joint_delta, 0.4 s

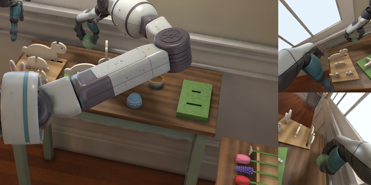R joints -11 109 46 103 111 -46 -28, 744 -407 133, 11 -8 -99, 67 74 2, 40, tips 21 28 153, 34 88 155, 9 88 154. L joints 146 20 -81 118 77 -98 93, 595 -129 283, 0 0 -100, -100 7 0, 119, tips 22 14 152, 30 -130 154, 6 -130 154. Torso joints 277. Base. Camera -880 -335 1170, 76 -15 -64, -14 -99 7

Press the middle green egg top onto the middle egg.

R598374468532388410592485t500510498i499495499m500495499 L500499500500500499500500 B500500500
